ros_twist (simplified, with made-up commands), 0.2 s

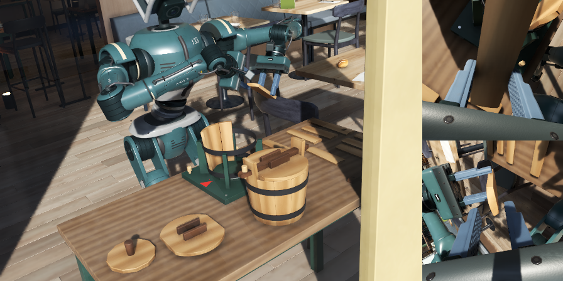R 392 67 318, -28 77 -58, 20 -54 -82, 30. L 350 181 242, 20 -53 -82, -94 -34 0, 40. Base. Camera 1504 -810 756, -77 49 -41, 58 81 -11

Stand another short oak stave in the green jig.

right_twist: {linear: {x: -0.022, y: 0.061, z: -0.046}, angular: {x: 0.03, y: 0.03, z: 0.00}}
right_gripper: {position: 0.022}
left_twist: {linear: {x: 0.000, y: 0.000, z: 0.000}, angular: {x: 0.00, y: 0.00, z: 0.00}}
left_gripper: {position: 0.001}
cmd_vel: {linear: {x: 0.000, y: 0.000}, angular: {z: 0.00}}
